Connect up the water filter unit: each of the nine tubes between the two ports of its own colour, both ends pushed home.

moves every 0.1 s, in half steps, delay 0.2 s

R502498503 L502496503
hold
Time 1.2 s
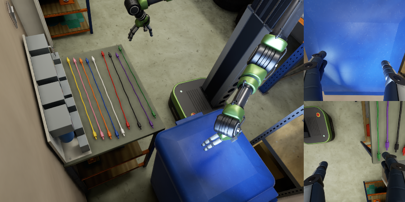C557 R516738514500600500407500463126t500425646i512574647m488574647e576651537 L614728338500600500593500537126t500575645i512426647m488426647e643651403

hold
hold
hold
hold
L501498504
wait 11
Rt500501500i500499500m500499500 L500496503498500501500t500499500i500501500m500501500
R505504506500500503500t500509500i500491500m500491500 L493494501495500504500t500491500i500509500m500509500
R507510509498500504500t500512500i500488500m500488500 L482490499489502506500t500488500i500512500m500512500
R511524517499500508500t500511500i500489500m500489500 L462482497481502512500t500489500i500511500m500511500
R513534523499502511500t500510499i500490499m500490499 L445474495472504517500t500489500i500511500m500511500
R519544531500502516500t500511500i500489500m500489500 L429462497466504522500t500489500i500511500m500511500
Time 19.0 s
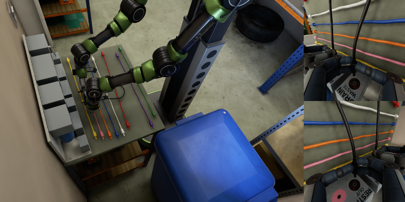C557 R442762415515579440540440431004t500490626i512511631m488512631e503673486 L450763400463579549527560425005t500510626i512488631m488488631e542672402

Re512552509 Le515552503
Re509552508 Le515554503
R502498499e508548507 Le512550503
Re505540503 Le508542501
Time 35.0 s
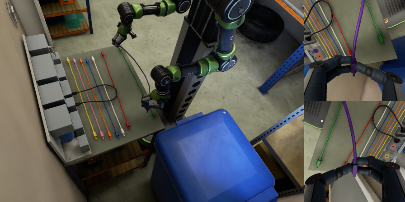C557 R482733482466589469462457418005t500489627i512511631m488512631e565681533 L528738384456590498588543479005t500510626i512488631m488487631e613683427

R488442413494454515500 L440498499505550506500
R484442408493454513500t500513491i500487492m500486492 L435504498508550507500
R475444400491454512500 L428512496509550505500
R467444391492454509500 L418522493509550505500
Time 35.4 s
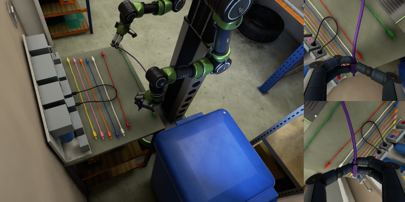C557 R480724469468585459487453413005t500489627i512512631m488512631e556684534 L519737384454588513578546457005t500510626i512488631m488487631e606686424

R456446382491454507500t500514491i500485491m500485491 L409532491511548504500
R448448378491454507500 L402542488511546504500
R439452375491456505500 L397548489512544503500t500484489i500517489m500518489
R435456375491460502500 L396554488512540503500t500482486i500519487m500519487
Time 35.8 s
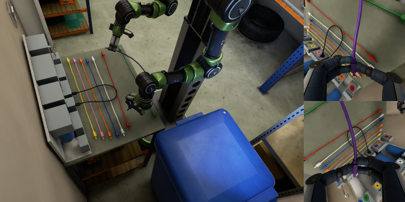C557 R475715451476582448512449415004t500490626i512511631m488512631e543689524 L506741384458586530562551441005t500510626i512488631m488487631e592690417

R429462378494462499500 L395554489512538503500t500480484i500521486m500521486
R424470384498464497500 L395554489510534503500
R417484392503466495500 L393552490507530505500i500520486
R409496401508470491500t500516489i500484490m500483489 L394550492505524506500
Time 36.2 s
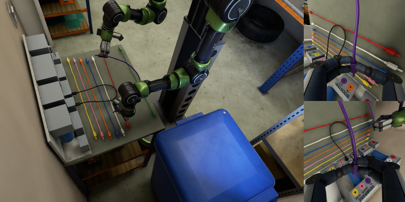C557 R465709431488579440531446422004t500490626i512511631m488512631e527691506 L489750382465583545547556432005t500510626i512488631m488487631e575691407

R405508412513474490500 L397546495502520509500
R402520424514478489500 L402542495499516508500
R408526438514482489500t500518487i500482488m500482488 L412534498497510510500
R420526453513486490500m500481488 L426528500495506509500
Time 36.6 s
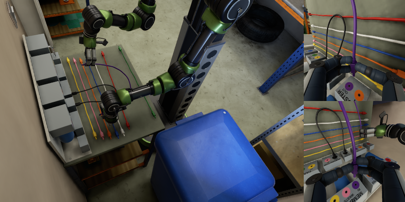C557 R450709414502582443541448425004t500490626i512511631m488512631e510686488 L472758380470580552535560428005t500509626i512488631m488487631e558688400

R442520469508492494500t500518486i500481488m500481487 L447518501496504508500
R469512484t500519486m500480487 L470510501497502505500
R488504494t500519485i500481487 Lt500481486i500519487m500520487
R497500500500500500500t500517488i500483489m500482489 Lt500484489i500517489m500518489
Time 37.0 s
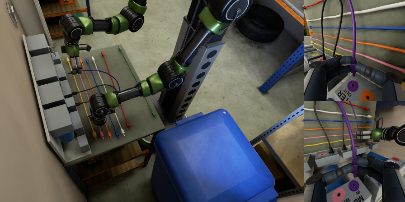C557 R438713407511586450544450425004t500490626i512511631m488512631e499681479 L460763380469580552529560426005t500509626i512488631m488487631e550685397

R501498502t500514491i500486491m500485491 Lt500486491i500515490m500516490
hold
hold
hold
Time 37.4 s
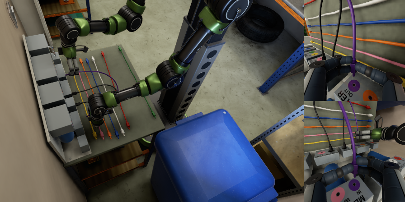C557 R437713406511586450544450425004t500490626i512511631m488512631e499680479 L459763380468580551529560425005t500510626i512488631m488488631e549685397

hold
R489498496 L491496495
R475498491502500499500 L480494488500498503500
R463498488500502497500 L468494479498496504500
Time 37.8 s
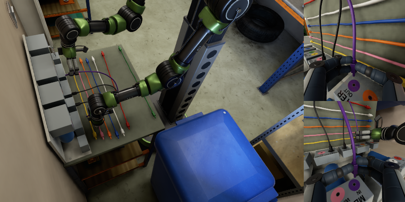C557 R437713406511586450544450425004t500490626i512511631m488512631e499680478 L459763380468580551529560425005t500510626i512488631m488488631e549685397

R459498487 L465496479498496504500
R464500487500502497500 L469498484
R476502489 L475500491
R483502491 L481500495
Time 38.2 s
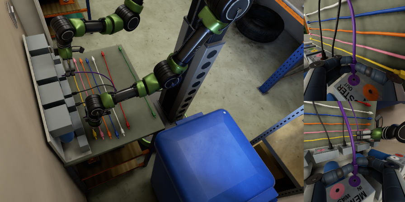C557 R431713404512586450543450425004t500490626i512511631m488512631e494677475 L455763377466579550529560425005t500510626i512488631m488488631e544683395

R488500494 L486500496
R492498496
L495498497
Rt500516489i500484489m500483489 Lt500484489i500517489m500518489
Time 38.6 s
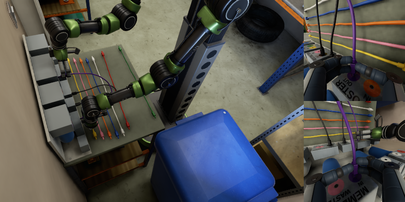C557 R429714402513586450543450425004t500490626i512511631m488512631e492675474 L451763376466579550529560425005t500510626i512488631m488488631e541681393

Rt500518487i500482488m500481487 Lt500482486i500519487m500519487
Rt500520485i500480487m500479486 Lt500480484i500520486m500521486
hold
hold
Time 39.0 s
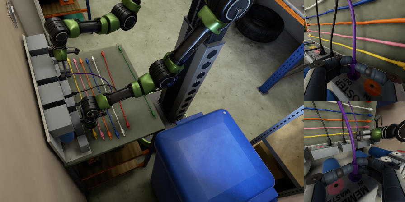C557 R428714402513586450543450425004t500490626i512511631m488512631e491675474 L451763375466579550529560425005t500510626i512489631m488487631e541681393

R493496498i500480486 L493496498
R488496497 L489496496
R482496494 L485494494
R479494493 L484494492
R479494493 L483494491
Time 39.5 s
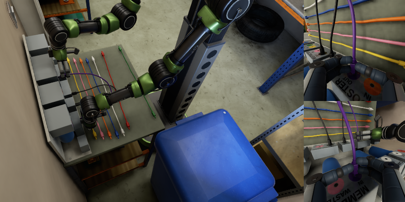C557 R427714402513586450543450425004t500490626i512511631m488512632e491675473 L450763375466579550529560425005t500510626i512488631m488488631e539680393

R479494493 L481494489
R475494491 L477492487500498503500
R471492489 L474492487
hold
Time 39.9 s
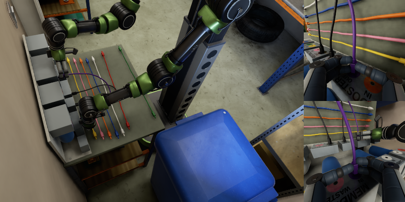C557 R427714401513586451543450425004t500490626i512511631m488512632e489673472 L449763374466579550529560425004t500510626i512489631m488487632e537679392

hold
hold
hold
hold
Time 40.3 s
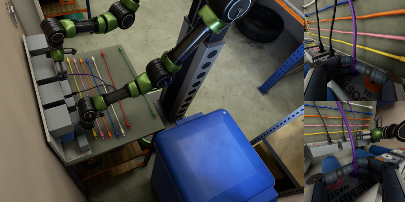C557 R426714401514586451542450424004t500490626i512511631m488512632e488672471 L448763374465579550530560426004t500510626i512489631m488487632e536678391

hold
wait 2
R486494496 L487492493
R492496499 L493494495
R498496501 L499496498
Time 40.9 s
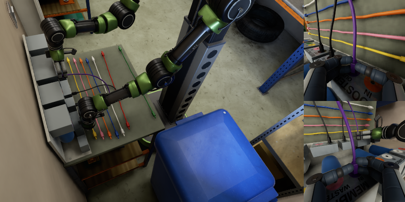C557 R426714401513586451542450424004t500490626i512511631m488512632e488672471 L448763374465579550530560426004t500510626i512489631m488487632e536678391

R502498503 L504496502
R504498502 L504496502
hold
hold
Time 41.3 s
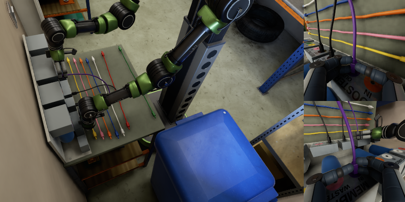C557 R426714401513586450543450425004t500490626i512511631m488513632e489674472 L449763374465579550529560426004t500509626i512489631m488487632e538680392

hold
hold
Rt500518487i500482488m500481487 Lt500482487i500518488m500519487
Rt500509495i500491494m500489493 Lt500491494i500509493m500511492
Rt500497502i500502499m500500498 Lt500503502i500499498m500500498
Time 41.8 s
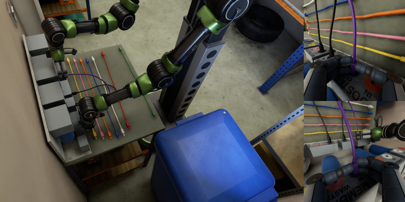C557 R426714401513586450543450425004t500490626i512511631m488512632e490674472 L449763374465579550529560426004t500510626i512489631m488487632e539680392

Rt500492504i500506500m500504499 L504498502t500508503i500495499m500496499
Rt500491504m500504499 Lt500509504i500495499m500496499
Rt500492503i500505500m500504499 Lt500508503
Rt500496501i500502500m500502500 Lt500503501
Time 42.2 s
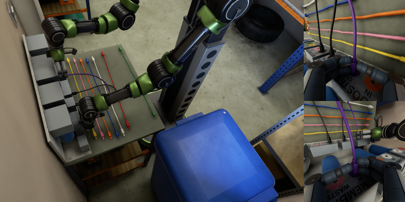C557 R426714401513586450543450425013t500484629i512515631m488515631e490674472 L449763374465579550529560426014t500516629i512485630m488485631e539680392

R501498502t500499500 Lt500499500
Rt500501500i500499500
hold
R502498503t500502500
hold
R503492508m500499500 L506492498
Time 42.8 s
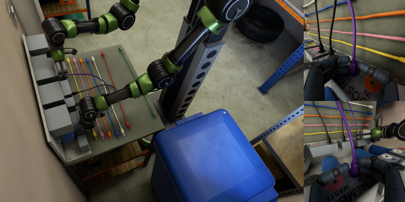C557 R426714401513586450543450425017t500482630i512516631m488517631e490674472 L449763374465579550529560426017t500517630i512483630m488483630e539680392

R506478518 L515480493
R518464536498502504500 L533468490499498498500
R537452557493508508500 L554460491499492498500
R557452575489516511500 L565460492498482497500
R568454589482526516500 L567466491496470495500
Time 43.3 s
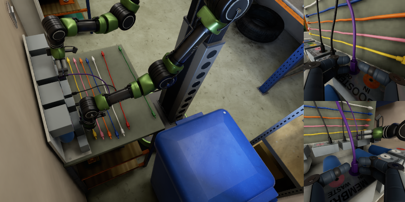C557 R427711404512586450543450424016t500483630i512516631m488516631e493677476 L451760373465579550530560426017t500517630i512483630m488483630e544682394

R573458596479534519500 L559472491495462494500
R574462600478540520500 L555478490495456494500
R569466604479542519500 L551480490497454492500
R561472607481544518500 L551482488497452492500
